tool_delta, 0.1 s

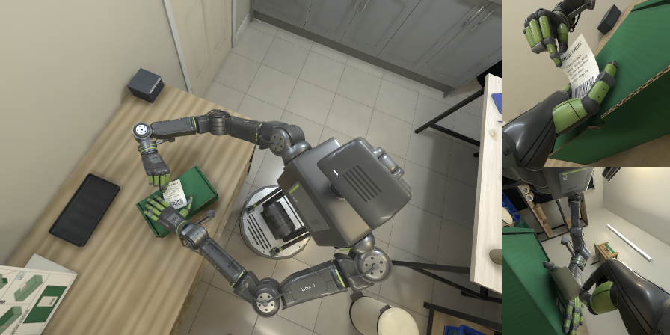R -256 875 197, 0 61 -79, 64 -60 -47, 0, tips 15 40 123, 17 48 124, 6 45 63, -10 43 56, -22 42 51. L -251 986 106, -40 92 -2, 67 28 -69, 80, tips 113 -55 39, 25 -147 92, 1 -153 102, -18 -140 103, -40 -123 85. Base. Camera 1885, 8 94 32, 100 -9 0

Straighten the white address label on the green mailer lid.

R499500500500500501501t510531483i504481490m500500500r500499500l500500500 L503507513493497503501t502507506i501504505m503508508r500501501l500501500 B500500500
